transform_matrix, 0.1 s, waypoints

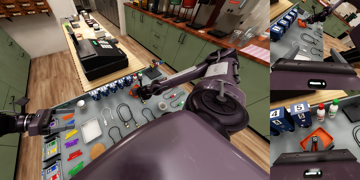R 463 -329 900, 69 -22 -69, -31 -95 -1, 14. L 409 96 1072, -26 -84 -48, -91 5 41, 110. Camera 114 -46 1483, 47 -37 -80, -61 -79 0
right matrix: 0.656 -0.306 0.690 0.463 -0.215 -0.952 -0.218 -0.329 0.724 -0.006 -0.690 0.900; gripper: 0.014
left matrix: 0.321 -0.911 -0.259 0.409 -0.545 0.046 -0.837 0.096 0.775 0.410 -0.482 1.072; gripper: 0.110

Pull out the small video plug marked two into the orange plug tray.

right matrix: 0.658 -0.365 0.659 0.460 -0.257 -0.931 -0.259 -0.329 0.708 0.002 -0.706 0.876; gripper: 0.000
left matrix: 0.320 -0.911 -0.259 0.409 -0.544 0.046 -0.837 0.096 0.775 0.409 -0.481 1.074
